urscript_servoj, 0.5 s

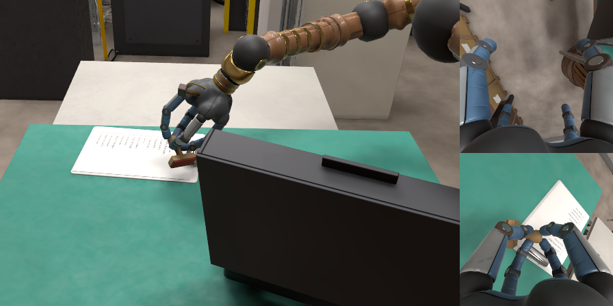R joints 34 59 -78 79 33 -66 141, 934 -171 106, 59 3 -81, -8 -99 -9, 25, tips 0 -22 178, 22 1 178, 0 22 178, -23 0 178. L joints -7 92 90 123 -87 -93 2, 420 612 279, 10 -3 -99, 47 -88 7, 195, tips 0 110 179, 110 0 179, 0 -110 179, -110 0 179. Torso joints 403. Camera 885 917 814, -6 -82 -56, -100 4 5
servoj([0.5873, 1.0249, -1.3634, 1.3751, 0.5782, -1.1472, 2.4646]) # right
rq_move(223) # right
set_thumb([0.000, -0.022, 0.178]) # right
set_index([0.022, 0.001, 0.178]) # right
set_middle([0.000, 0.022, 0.178]) # right
set_ring([-0.023, 0.000, 0.178]) # right
servoj([-0.1143, 1.6058, 1.5773, 2.1399, -1.5161, -1.6182, 0.0433]) # left
rq_move(0) # left
set_thumb([0.000, 0.110, 0.179]) # left
set_index([0.110, 0.000, 0.179]) # left
set_middle([0.000, -0.110, 0.179]) # left
set_ring([-0.110, 0.000, 0.179]) # left
set_torso([0.403])

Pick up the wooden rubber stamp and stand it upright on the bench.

servoj([0.7509, 0.9829, -1.5354, 1.6010, 0.3211, -1.0640, 2.3941]) # right
rq_move(242) # right
set_thumb([0.000, -0.014, 0.174]) # right
set_index([0.009, 0.002, 0.171]) # right
set_middle([-0.001, 0.010, 0.172]) # right
set_ring([-0.007, 0.000, 0.170]) # right
servoj([-0.1151, 1.6055, 1.5771, 2.1400, -1.5158, -1.6177, 0.0440]) # left
